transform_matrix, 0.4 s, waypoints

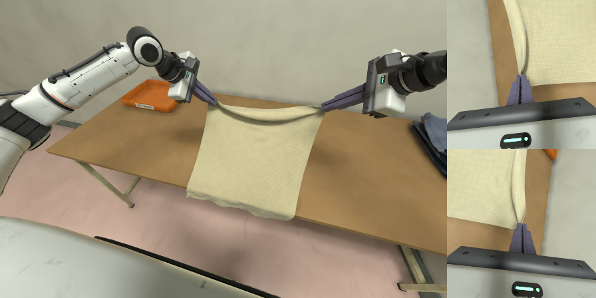R 625 -185 1088, 54 37 -76, 81 0 58, 2. L 612 188 1057, 54 -38 -75, -81 0 -59, 3. Base. Head 15 48. Camera 146 21 1344, 65 17 -74, 26 -97 0
right matrix: -0.220 0.813 0.539 0.625 0.928 0.004 0.372 -0.185 0.300 0.582 -0.756 1.088; gripper: 0.002
left matrix: -0.217 -0.811 0.544 0.612 -0.927 -0.004 -0.375 0.188 0.306 -0.586 -0.751 1.057; gripper: 0.003
base: 0.000 0.000 0.000
head: 0.262 0.836

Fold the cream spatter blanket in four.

right matrix: -0.243 0.769 0.591 0.668 0.927 0.005 0.374 -0.186 0.285 0.639 -0.714 1.063; gripper: 0.003
left matrix: -0.241 -0.767 0.595 0.651 -0.927 0.001 -0.375 0.188 0.287 -0.642 -0.711 1.038; gripper: 0.000
head: 0.260 0.836
